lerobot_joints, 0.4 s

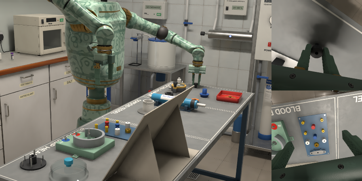R joints 6 121 -28 120 125 -62 33, 308 -479 225, 0 0 -100, 0 100 0, 110. L joints 65 51 -81 63 -124 83 91, 507 436 31, -1 0 -100, 98 21 -1, 25. Torso joints 390. Base. Camera 1057 -1883 601, -38 89 -26, 92 40 3
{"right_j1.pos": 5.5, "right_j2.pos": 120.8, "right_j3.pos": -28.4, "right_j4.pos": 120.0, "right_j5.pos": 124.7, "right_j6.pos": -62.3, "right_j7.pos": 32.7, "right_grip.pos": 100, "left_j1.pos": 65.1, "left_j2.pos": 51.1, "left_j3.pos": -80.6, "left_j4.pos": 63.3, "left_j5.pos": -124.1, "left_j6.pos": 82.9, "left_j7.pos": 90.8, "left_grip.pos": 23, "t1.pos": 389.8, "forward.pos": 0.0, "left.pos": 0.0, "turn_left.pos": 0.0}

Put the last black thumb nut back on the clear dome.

{"right_j1.pos": 5.5, "right_j2.pos": 120.8, "right_j3.pos": -28.4, "right_j4.pos": 120.0, "right_j5.pos": 124.7, "right_j6.pos": -62.3, "right_j7.pos": 32.7, "right_grip.pos": 100, "left_j1.pos": 68.9, "left_j2.pos": 58.4, "left_j3.pos": -78.6, "left_j4.pos": 79.9, "left_j5.pos": -128.8, "left_j6.pos": 92.3, "left_j7.pos": 116.4, "left_grip.pos": 11, "t1.pos": 389.9, "forward.pos": 0.0, "left.pos": 0.0, "turn_left.pos": 0.0}
